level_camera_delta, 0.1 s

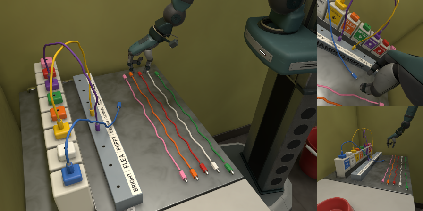R -66 553 875, -5 100 0, -99 -5 -11, 14, tips 15 26 124, 15 68 125, 7 43 74. Base. Camera 726, 1 64 77, 100 -1 0

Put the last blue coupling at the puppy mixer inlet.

R492508499499501500499t500499500i500500500m500500500 B500500500
